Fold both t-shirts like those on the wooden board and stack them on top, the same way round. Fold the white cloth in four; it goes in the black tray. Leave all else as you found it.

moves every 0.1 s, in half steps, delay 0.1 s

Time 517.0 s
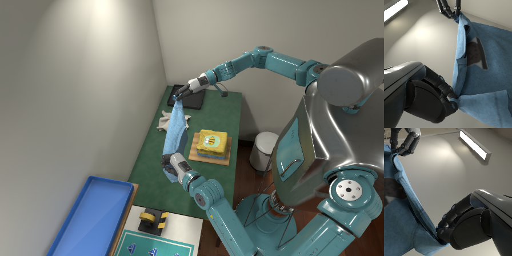C551 R478655412420560501454441434000t518543623i523557626m505553624e577656477 L467675340437574524530552420000t515457622i522443625m505445624e544673253

hold
hold
hold
hold
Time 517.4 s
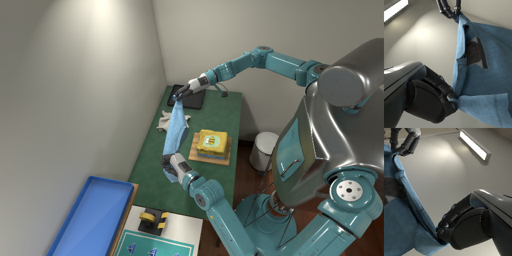C551 R478655411420560501454441434000t518543623i523557626m505553624e577656477 L467675339437574524530552421000t515457622i522443625m505445624e544673253

hold
hold
hold
hold
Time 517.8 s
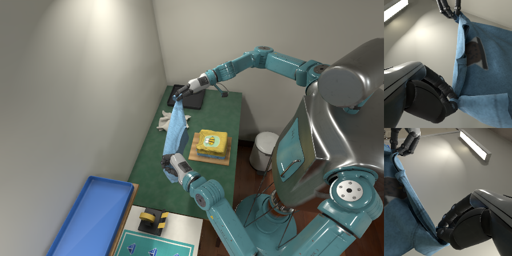C551 R478655411420560501454441434000t518543623i523557626m505553624e577656477 L467675339437574524530553421000t515457622i522443625m505445624e544673253

hold
hold
hold
hold
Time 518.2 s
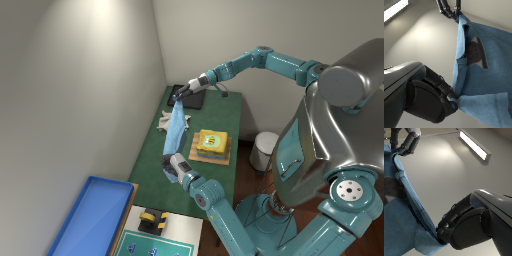C551 R478655411420560501454441434000t518543623i523557626m505553624e577656477 L467675339437574524530553421000t515457622i522443625m505445624e544673253

hold
hold
hold
hold
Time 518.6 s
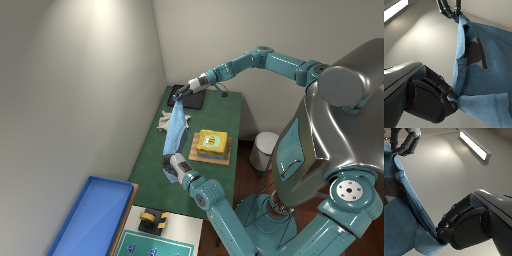C551 R478655411420560501454441434000t518543623i523557626m505553624e577656477 L467675339437574524530552421000t515457622i522443625m505445624e544673253

hold
hold
hold
hold
hold
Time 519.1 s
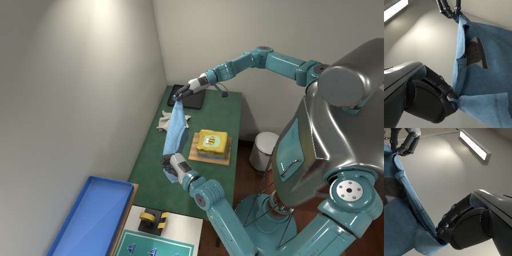C551 R478655411420560501454441434000t518543623i523557626m505553624e577656477 L467675339437574524530552421000t515457622i522443625m505445624e544673253

hold
hold
hold
hold
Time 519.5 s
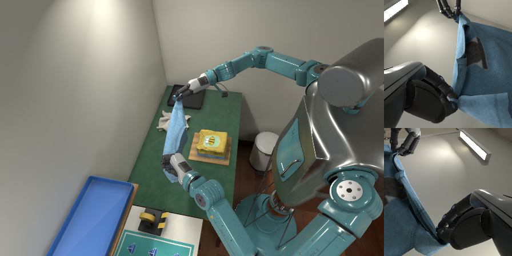C551 R478655411420560501454441434000t518543623i523557626m505553624e577656477 L467675339437574524530552421000t515457622i522443625m505445624e544673253

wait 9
R507512499499500496500 L507508499500500497500
R517528497497502492500 L516516498497500494500
R525544494497504486500 L524524498496502490500
R532552493497504483500 L528530497496502487500
